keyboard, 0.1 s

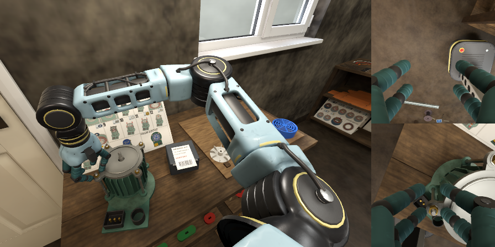R -267 383 285, -14 99 10, 55 -1 84, 18, tips 19 -17 131, 19 17 131, -19 18 131, -19 -17 131. L -450 333 -227, 0 100 1, 65 0 76, 56, tips 19 36 131, 19 -36 131, -19 -37 131, -19 36 131. Base. Head -49 37. Camera 574, 0 61 79, 100 0 0

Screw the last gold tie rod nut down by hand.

R> f1 s3 q11 L> x1
